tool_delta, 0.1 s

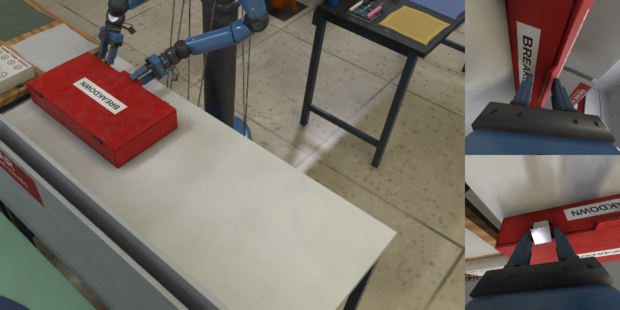R -490 1198 1686, -29 90 -33, 74 -1 -68, 46. L -353 1217 1570, -81 38 -44, -27 -92 -30, 39. Base. Camera 1305, 2 72 69, 100 -3 0

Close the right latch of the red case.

R506499499500500500500 L500499501500500500499 B500500500
